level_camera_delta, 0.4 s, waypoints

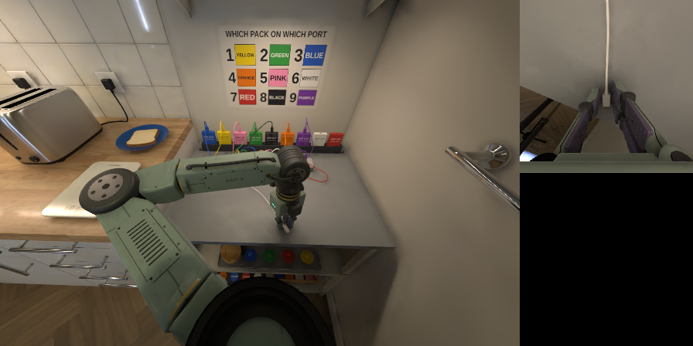R 78 509 287, 2 100 -3, 88 0 47, 20. Base. Head 1 45. Camera 528, 0 70 71, 100 0 0

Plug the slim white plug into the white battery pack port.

R500501500499500500480 B500500500 E499500
